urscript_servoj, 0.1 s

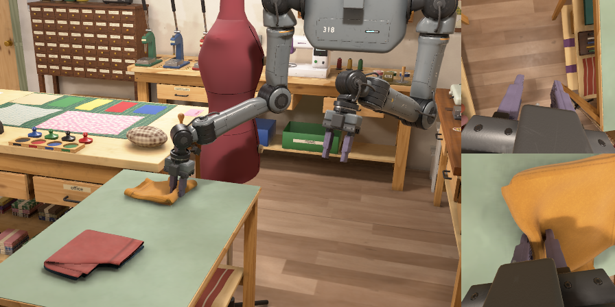R joints -5 -3 45 84 12 -75 -49, 256 -537 19, -2 -11 -99, -14 -98 11, 24. L joints 1 0 -31 117 -27 -99 40, 403 9 269, 33 -10 -94, -29 -96 0, 44. Torso joints 754. Base. Camera 1841 147 795, -90 -28 -35, -30 95 1
servoj([-0.0918, -0.0447, 0.7923, 1.4716, 0.2142, -1.3070, -0.8558]) # right
rq_move(190) # right
servoj([0.0204, -0.0018, -0.5415, 2.0396, -0.4648, -1.7345, 0.6962]) # left
rq_move(135) # left
set_torso([0.754])
set_base([0.000, 0.000, 0.0000])

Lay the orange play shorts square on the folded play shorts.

servoj([-0.0872, -0.0418, 0.8048, 1.4611, 0.2064, -1.3021, -0.8600]) # right
rq_move(206) # right
servoj([0.0199, -0.0021, -0.5412, 2.0406, -0.4648, -1.7355, 0.6958]) # left
set_base([0.000, 0.000, -0.0001])
